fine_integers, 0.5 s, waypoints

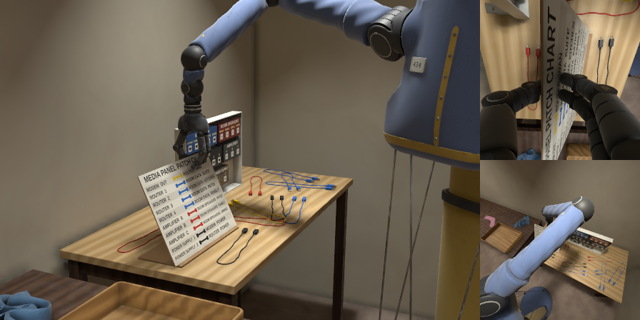R 552 -691 1080, 0 0 -100, -59 81 0, 16, tips 0 -32 176, 15 7 178, -15 7 178. Base. Camera 1360 1162 1573, -46 -86 -23, -88 47 0
55196,-69102,108023,9712,-29859,-5,1613,0,-3161,17636,1517,715,17787,-1517,688,17810,0,0,0

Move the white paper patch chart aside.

55194,-69089,108003,9714,-29861,0,0,0,-1394,17204,1517,-314,17388,-1517,-384,17343,7,-6,3
